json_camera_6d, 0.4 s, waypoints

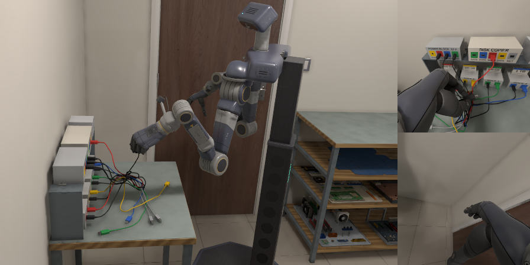R -20 -111 2238, -8 93 36, -95 -18 26, 96, tips 15 -12 123, 21 106 124, 4 106 125, -13 107 122, -28 104 102. L -230 64 1509, -37 63 68, 80 -16 58, 0, tips 16 -37 124, 16 -58 125, 7 -45 62, -10 -43 56, -22 -42 51. Base. Camera 834, 8 -93 -36
{"right": {"position": [-0.020, -0.111, 2.238], "rotation": [-0.302, 0.320, -0.898, -0.950, -0.177, 0.257], "gripper": 0.096, "thumb": [0.015, -0.012, 0.123], "index": [0.021, 0.106, 0.124], "middle": [0.004, 0.106, 0.125], "ring": [-0.013, 0.107, 0.122], "little": [-0.028, 0.104, 0.102]}, "left": {"position": [-0.230, 0.064, 1.509], "rotation": [-0.476, -0.760, 0.443, 0.797, -0.160, 0.582], "gripper": 0.000, "thumb": [0.016, -0.037, 0.124], "index": [0.016, -0.058, 0.125], "middle": [0.007, -0.045, 0.062], "ring": [-0.010, -0.043, 0.056], "little": [-0.022, -0.042, 0.051]}, "base": [0.000, 0.000, 0.000]}

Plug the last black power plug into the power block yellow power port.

{"right": {"position": [-0.020, -0.111, 2.238], "rotation": [-0.302, 0.320, -0.898, -0.950, -0.177, 0.257], "gripper": 0.096, "thumb": [0.015, -0.012, 0.123], "index": [0.021, 0.106, 0.124], "middle": [0.004, 0.106, 0.125], "ring": [-0.013, 0.107, 0.122], "little": [-0.028, 0.104, 0.102]}, "left": {"position": [-0.243, 0.067, 1.453], "rotation": [-0.634, -0.733, 0.246, 0.588, -0.250, 0.770], "gripper": 0.000, "thumb": [0.020, -0.064, 0.112], "index": [0.021, -0.032, 0.113], "middle": [0.007, -0.045, 0.062], "ring": [-0.010, -0.043, 0.056], "little": [-0.021, -0.042, 0.051]}, "base": [0.000, 0.000, 0.000]}
